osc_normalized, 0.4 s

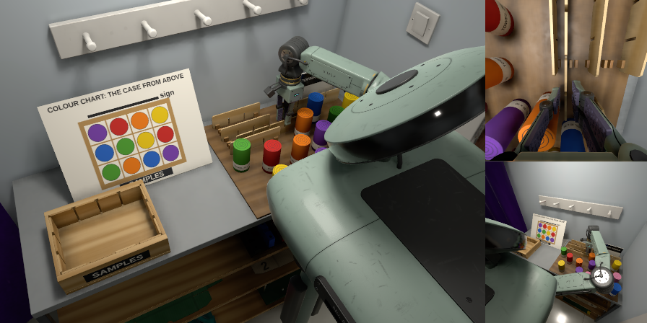R 690 -189 865, 0 0 -100, 100 0 0, 20. Base. Camera -128 406 1709, 60 -32 -73, -45 -89 2

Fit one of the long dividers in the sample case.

[0.003, 0.001, -0.172, 0.000, 0.000, 0.000, 0.66, 0.000, 0.000, 0.000]
